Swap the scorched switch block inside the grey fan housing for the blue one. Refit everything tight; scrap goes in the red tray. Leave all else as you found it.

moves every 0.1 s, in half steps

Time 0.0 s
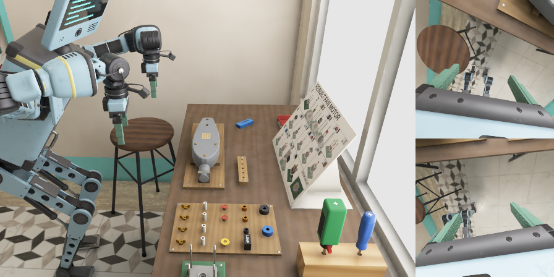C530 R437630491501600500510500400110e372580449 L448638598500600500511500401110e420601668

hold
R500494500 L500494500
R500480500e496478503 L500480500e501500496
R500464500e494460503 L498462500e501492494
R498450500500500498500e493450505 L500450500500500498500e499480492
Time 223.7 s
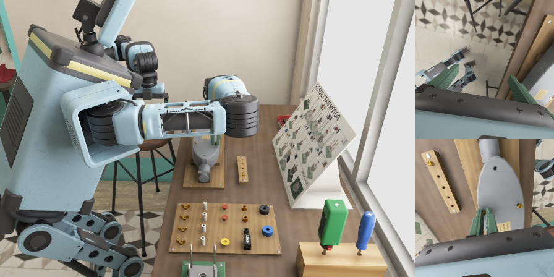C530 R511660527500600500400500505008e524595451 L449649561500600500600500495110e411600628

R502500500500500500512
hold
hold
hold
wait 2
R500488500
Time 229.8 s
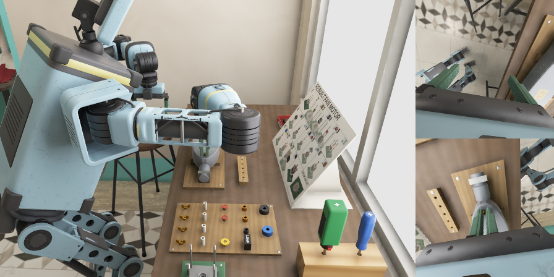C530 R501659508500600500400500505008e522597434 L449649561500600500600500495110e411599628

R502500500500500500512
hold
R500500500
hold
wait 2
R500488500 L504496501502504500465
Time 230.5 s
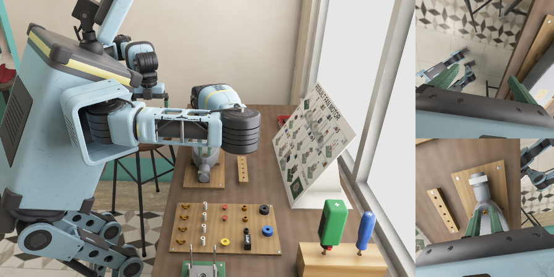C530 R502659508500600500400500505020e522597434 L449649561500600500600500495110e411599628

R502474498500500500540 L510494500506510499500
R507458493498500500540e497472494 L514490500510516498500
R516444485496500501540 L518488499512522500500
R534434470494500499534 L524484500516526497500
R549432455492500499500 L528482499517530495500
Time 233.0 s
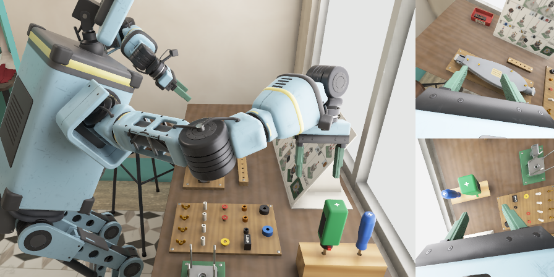C530 R568617413499596472400500504075e503586395 L486625556570570511516500401075e419580621

R530502414492500499500 L531478489501532482500
R523506431492500499500 L531480489501532482500
R515510455494500499500 L529480489499532482500
R510512474494500499500 L529478489497532482500
R504508489 L528478487495532481500
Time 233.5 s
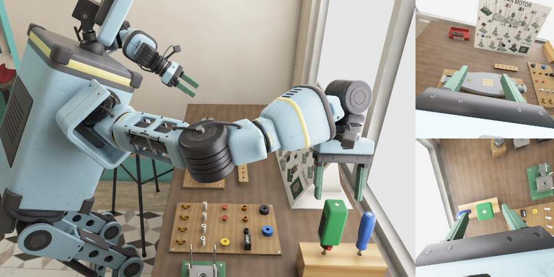C530 R573619396498594467400500505075e503587395 L494619553581557489486500401075e412585626

L526480488495530483500
L515486493498518488500
R500500500
hold
hold
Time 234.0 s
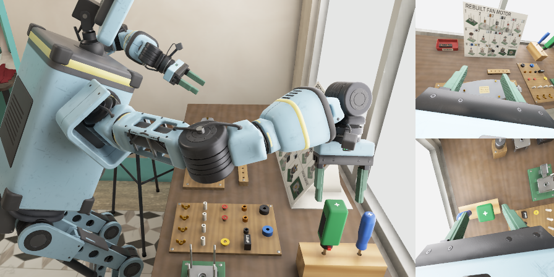C530 R574619396499594466400500505075e502588395 L498616551584549476472500404075e409588628

R500510500 L504498499498504498500
R502520498 L508494497497510494500
R501534494 L513488494497516492500
R501546494 L517486491496520490500
R499556496 L517486491496520488500e492502503
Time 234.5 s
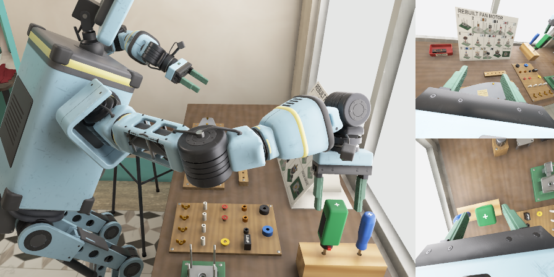C530 R574626395499594466400500505075e502590394 L500614550583544466462500407075e407589629

R500562498 L515486493494520489500e490496504
R500560500 L513488496494516491500e492494503
R500550500 L510494496497512494500e496500503
R500532500 Le500500500
R498518500
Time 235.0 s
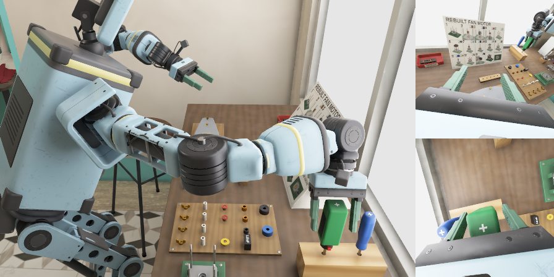C530 R574640395499594466400500505075e501593392 L503611549581537454451500413075e406588630

hold
R500502500
hold
R500500500500500500460
R500500500500500500460
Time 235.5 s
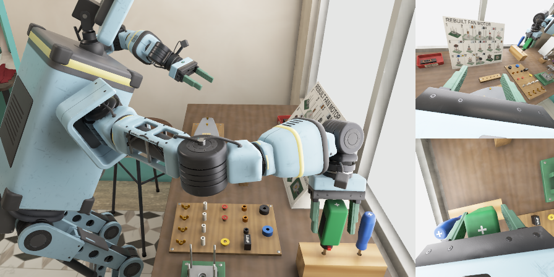C530 R574641395499594466400500505064e501593392 L503611549581537454451500413075e406588630

R500500500500500500460
R500500500500500500460
R500500500500500500460
R500500500500500500490
R500500500500500500490
R500500500500500500490
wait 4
R500490500
R500478500
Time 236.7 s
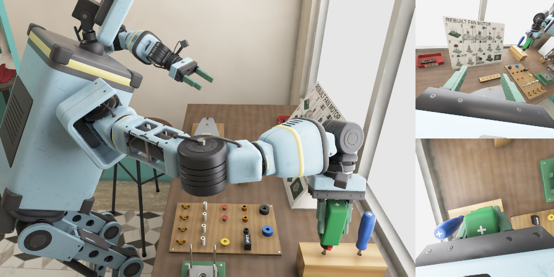C530 R574641395499594466400500505042e501593392 L503611549581538454451500413075e406588630

R502460500
R500444502
R500424502
R500414502500496500500e506472511
R499430508500484500500
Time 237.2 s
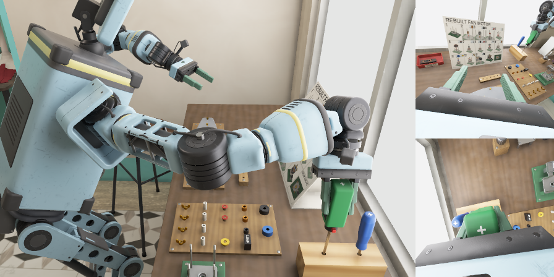C530 R574625395499594466400500504042e502589394 L503611549581537454451500413075e406588630

R497454517500470500500
R492470528500464500500
R490476536500462500500
R485478547500462500500
R482478554500462502500
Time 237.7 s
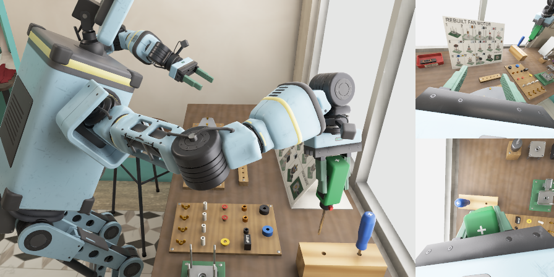C530 R572616403510594467404500472042e499589391 L503611549581538454451500413075e406588630

R480482560502462502500
R478484564502464500500
R477486567500464500500
R477486569500462502500
R475488571500462502500
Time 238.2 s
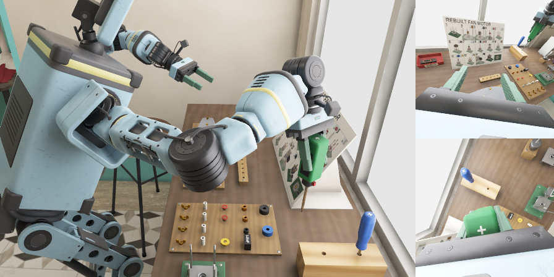C530 R566612420521594472420500440042e499589391 L503611549581538454451500413075e406588630

R474490573500462500500
R474490575500462500500
R472490578502462500500
R473492580502464502500
R471492582500464502500
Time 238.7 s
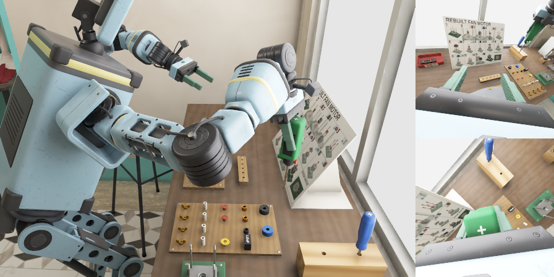C530 R558610441529594481445500416042e501587393 L503611549581538454451500413075e406588630

R471492582500462500500
R471492582502462500500e513480520
R471494582500462502500e514474522
R469494582500462500500
R469494584500462500500
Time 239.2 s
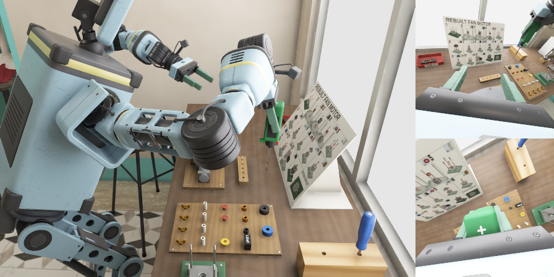C530 R550608463534594492478500403042e505582399 L503611549581538454451500413075e406588630

R469494584502462500500
R469496584502462502500
R467496584500462502500
R467494584500464500500
R467496584500462500500e518474546
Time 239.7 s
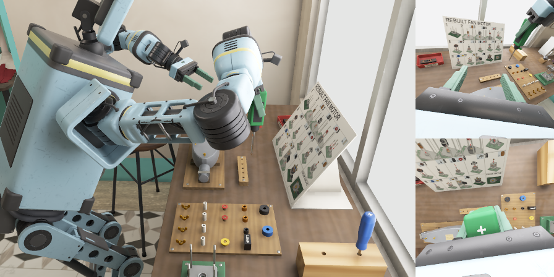C530 R542607486534594504513500401042e511577410 L503611549581538454451500413075e406588630

R467496582500462500500e516474546
R467494582502462500500e516480550
R467496584502462502500e517484552
R469496582500464500500e515482556
R467496582500462500500e516486558
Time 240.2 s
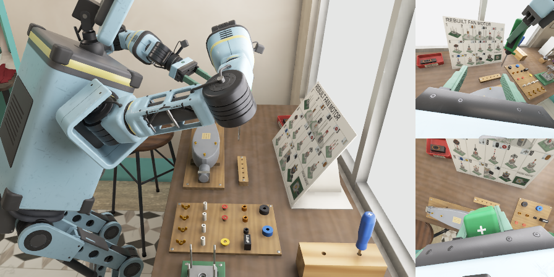C530 R533607508530594516546500411042e515571424 L503611549581538455451500413075e406588630

R467498582500462500500e513488557
R469498580502462500500e510488559
R468498578500464500500
R468496578500462502500
R468496574502464502500
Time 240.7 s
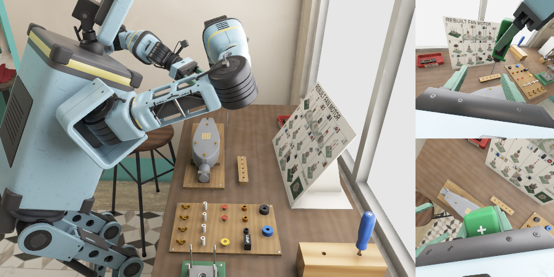C530 R524606530523594525574500433042e518569441 L503611549581538454451500413075e406588630

R474496563502468500500
R480496548500476500500
R485498533500484500500
R489498522500488500500
hold
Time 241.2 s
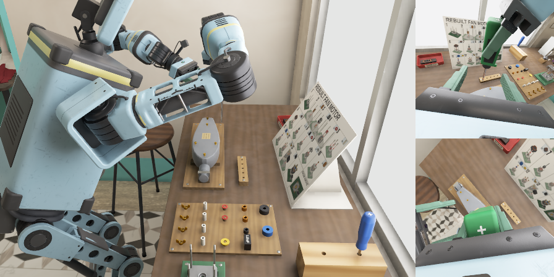C530 R519606542517594530587500450042e519569451 L503611549581538454451500413075e406588630

R498498502
hold
hold
L511506490
L525516482
L540524471
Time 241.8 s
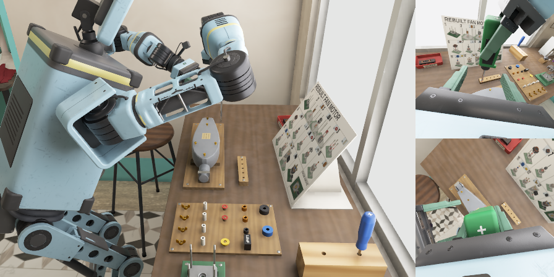C530 R518606543517594530587500451042e519569451 L506613547581537454451500413075e409590628

L547530466
L549530466
L544526470
L531520479
L520512489
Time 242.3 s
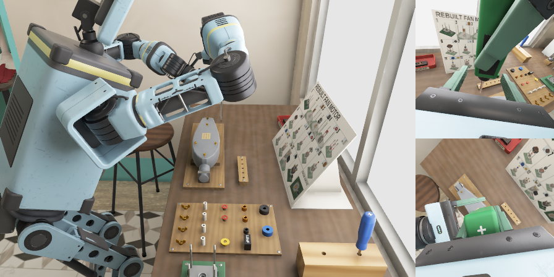C530 R519606543517594530587500451042e519569451 L518620539581538454451500413075e421596621

L515506504
L512500514
L511498520
L509500519
L506500513
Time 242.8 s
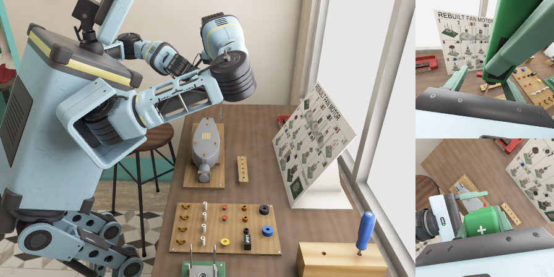C530 R519606543517594530587500451042e519569451 L521621542581537454451500413075e422595621

hold
hold
hold
L469488511
R497498496 L437474523
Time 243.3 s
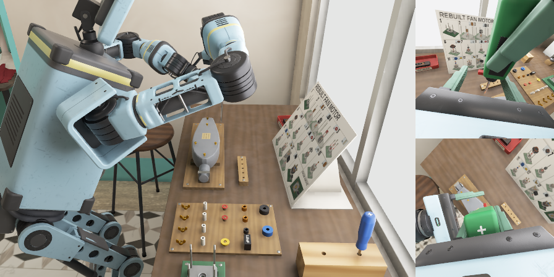C530 R519606543517594530587500451042e519569451 L517619544581538455451500413075e420595622

R492500487500498500500e498494486 L419464536
R486504476500496500500 L420466542
R479510461500496500500 L441478538501496504500
R475516447500494500500 L465494532504492510500e462468514
R469522434500492500500 L471504535506486513500e467468511
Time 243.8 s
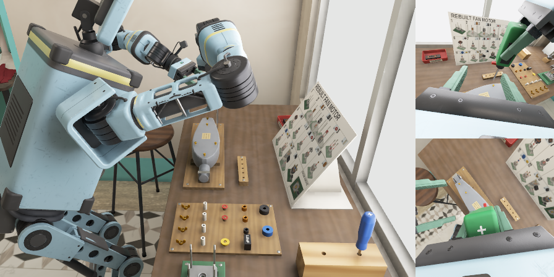C530 R514609533516594531589500454042e519570443 L501614554581542459455499411075e404588631

R464524427500490500500 L465506546509482517500
R459522426500490500500 L455506556509478519500
R462522427500490502500 L450508563508476521500
R467520436498492502500 L450510565508474523500
R475516449498494500500e486510452 L450508563508474525500e455468507
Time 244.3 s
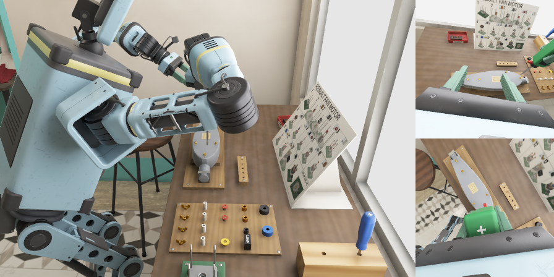C530 R504616515513594532593500462042e517576425 L489616569578559480475500403075e392581634

R482510464 L448506563506474523500e452468504
R488506478500498500500 L448506565504474524500
R494502489 L449506561504476524500
L455508556502478522500
R500498500 L463506547501482518500
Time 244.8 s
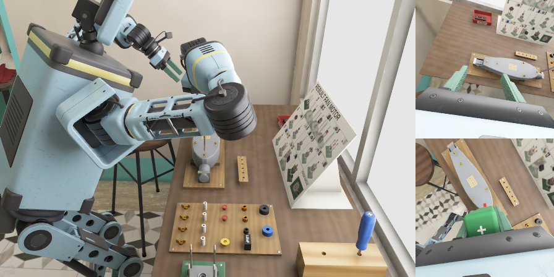C530 R502617510513594532593500463042e515577419 L475617585567574498497499400075e379576635

L471504535500486514500
L483500519501492508500
hold
L500500500
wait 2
R501504506
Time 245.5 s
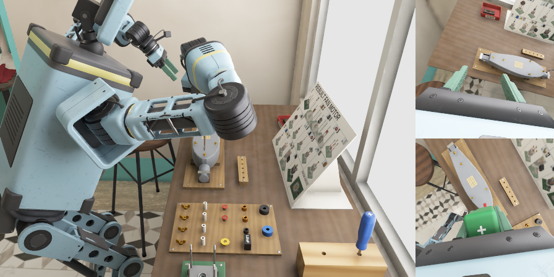C530 R502617510513594532593500463042e515577419 L472617589563577501502500400075e377576635

R502510510
R501512508
R500510502
R500510498
R500514498
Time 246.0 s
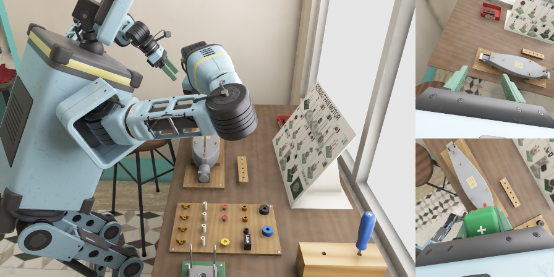C530 R503620512513594532593500463042e516579420 L472617589563577501502500400075e377576635

R500518500
R500518500
R500520500
hold
hold
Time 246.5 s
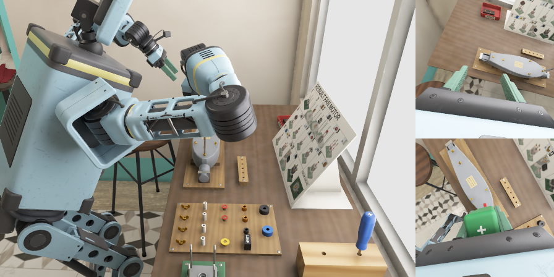C530 R502622512513594532593499463042e516579420 L472617589563577501502500400075e377576635

hold
hold
R500520500
hold
R502520500
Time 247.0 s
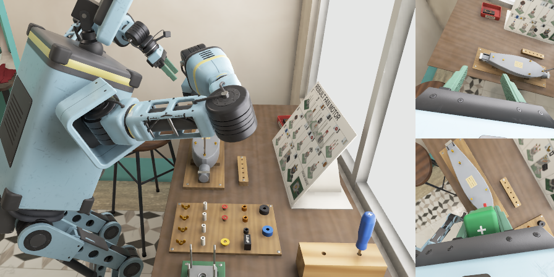C530 R502622512513594532593499463042e516579420 L472617589563577501502500400075e377576635

hold
R500520500
hold
hold
hold
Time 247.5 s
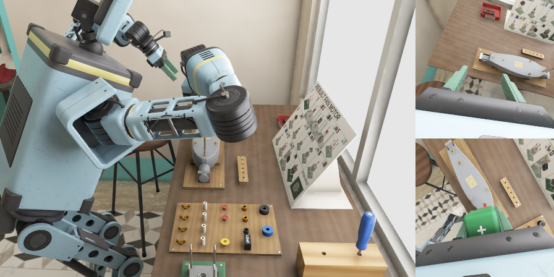C530 R502622512513594532593499463042e516580420 L472617589563577501502500400075e377576635

R502518502
hold
R500518500
R500518500
hold
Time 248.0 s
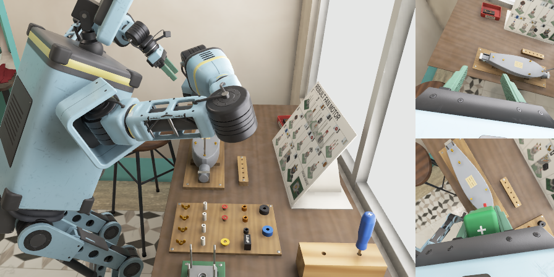C530 R502623512513594532593499463042e516580420 L472617589563577501502500400075e377576635

hold
hold
R500518500
hold
hold
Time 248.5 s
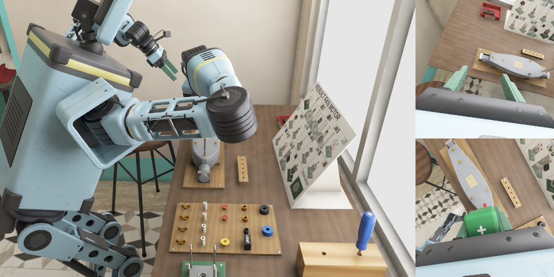C530 R502623512513594532594499465042e516580420 L472617589563577501502500400075e377576635

hold
R502518500500502502500
hold
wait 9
R500510502500498500500
R500502502500496500500
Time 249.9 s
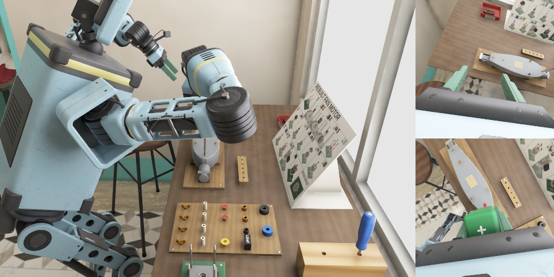C530 R502623512512594532594500465042e516580420 L472617589563577501502500400075e377576635

R500496500500492502500
R500490500500490500500
R498480500
R501474504500498500500
R506468513e500480510
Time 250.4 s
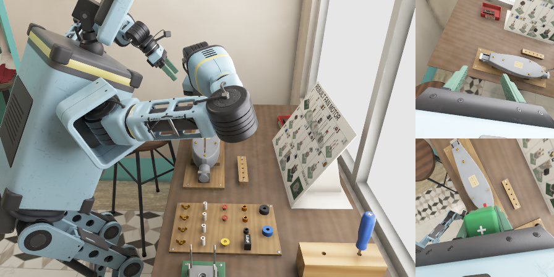C530 R503620512510594533595500470042e516579420 L472617589563577501502500400075e377576635

R517468528500504500500e504476524
R529478550500508500500e510478549
R537492567500508500500
R535502567
R529508554502504500500
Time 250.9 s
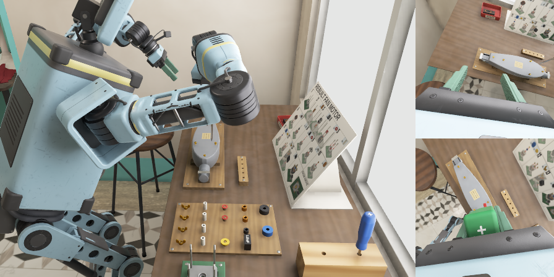C530 R510616525511594532594500466042e519575433 L473617589563577501502500400075e377576635

R520508535502504498500
R512504522
R506502511500502500500
hold
hold
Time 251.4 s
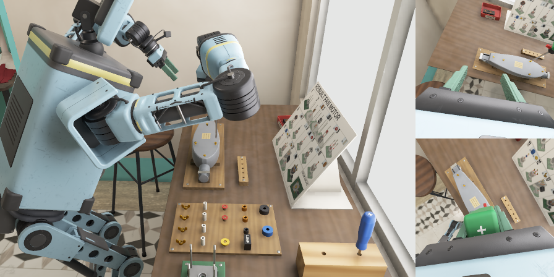C530 R513617531512594532593500463042e520576438 L473617589563577501502500400075e377576635

hold
R498508500
R498518498
R500520498
R500516498
R500518500
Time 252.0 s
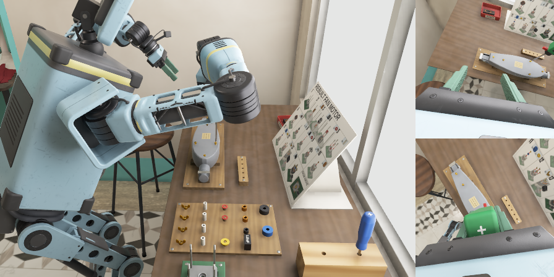C530 R513621531512594532593500464042e520577438 L472617589563577501502500400075e377576635

R498520500e502506498
R500522500e500502498
hold
hold
hold
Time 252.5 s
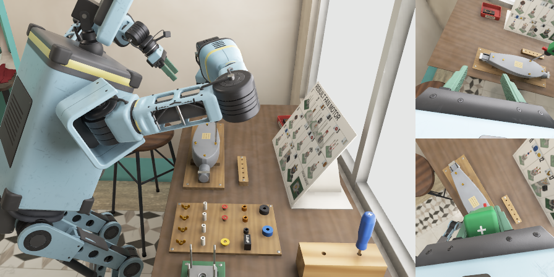C530 R513621531513594532593500464042e520577438 L472617589563577501502500400075e377576635

hold
R502522502
hold
hold
hold
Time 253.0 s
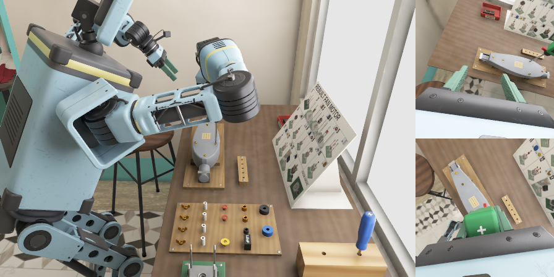C530 R513622531513594532593500464042e520577438 L472617589563577501502500400075e377576635

R500520500
hold
hold
R502520502
R502520502
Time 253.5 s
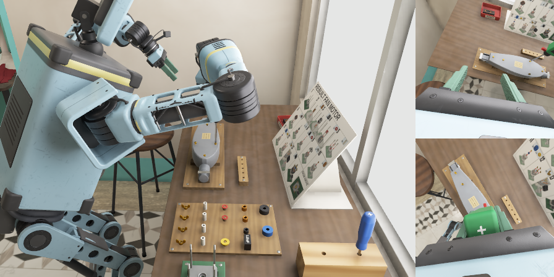C530 R513622531513594532593500464042e520577438 L472617589563577501502500400075e377576635

hold
R500520500
hold
hold
R502520502
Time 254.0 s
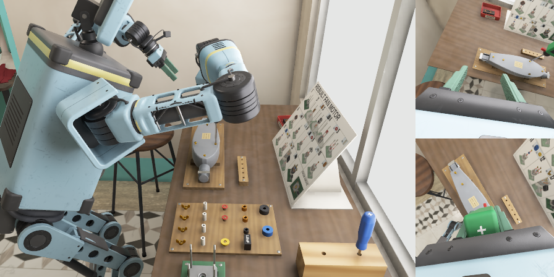C530 R513622531513594532593499464042e520577438 L472617589563577501502500400075e377576635

hold
hold
hold
hold
hold
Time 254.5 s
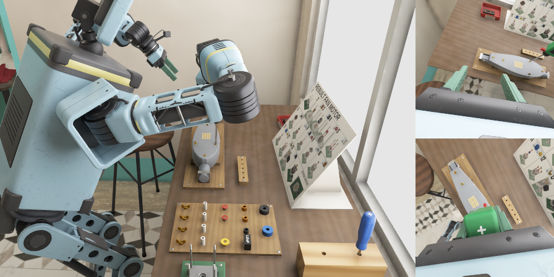C530 R513623531512594532593500464042e520577438 L472617589563577501502500400075e377576635

hold
hold
hold
hold
hold
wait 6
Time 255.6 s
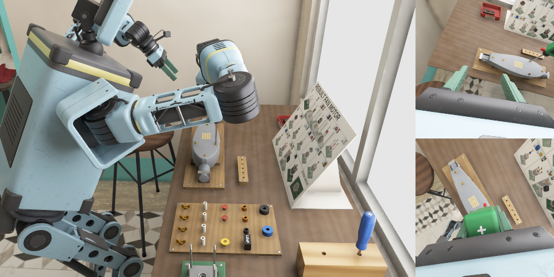C530 R513623531512594532594500465042e520577438 L472617589563577501502500400075e377576635

R500508502502500500500
R500500502502496500500
R500494502502492502500
R500488502502490502500
R498480502
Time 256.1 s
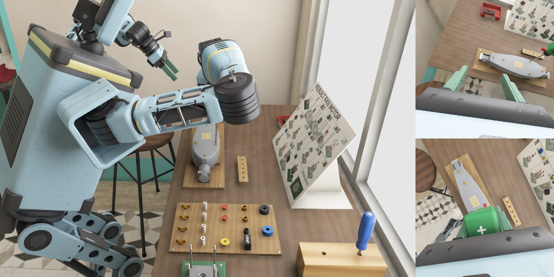C530 R513622531510594533595500470042e520578438 L473617589563577501502500400075e377576635

R496474501
R488470500500502498500
R474470500500504500500
R452480502500506500500
R436492503498506500500
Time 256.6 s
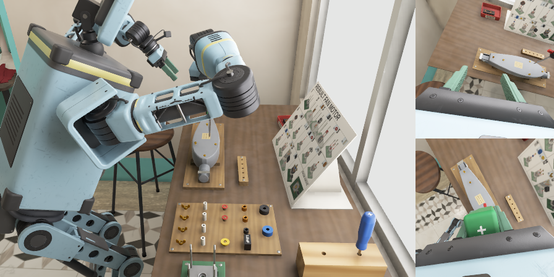C530 R505616532511594533594500467042e520574439 L473617589563577501502500400075e377576635

R438500502498506500500e496478523
R450504502500504500500e497484519
R464506500500502500500e498490514
R476504500500502500500e500496510
R488502500e499496504
